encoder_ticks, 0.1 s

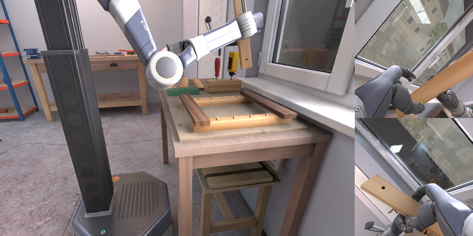R joints 25 37 -39 80 98 -41 12, 596 7 1126, -4 100 -6, 98 5 21, 43, tips 15 17 124, 23 75 126, 6 75 125, -10 42 56, -22 41 51. L joints 29 35 -32 72 103 -52 2, 610 65 1079, -2 -100 -7, -98 3 -18, 68, tips 15 -5 125, 23 -88 126, 6 -88 125, -10 -40 66, -22 -39 59. Torso joints 613. Base. Camera 195 -821 1065, 13 91 -39, 99 -15 -2
2329,2472,1603,2961,3168,1580,2189,43,15,17,124,23,75,126,6,75,125,-10,42,56,-22,41,51,2374,2444,1684,2872,3215,1452,2069,68,15,-5,125,23,-88,126,6,-88,125,-10,-40,66,-22,-39,59,613,0,0,2048

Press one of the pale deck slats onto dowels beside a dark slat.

2328,2457,1620,2943,3191,1590,2178,28,16,36,121,22,65,124,6,65,122,-10,42,57,-22,41,51,2340,2424,1681,2877,3238,1507,2068,68,15,-5,125,23,-88,126,6,-88,125,-10,-40,66,-22,-39,59,612,0,0,2048
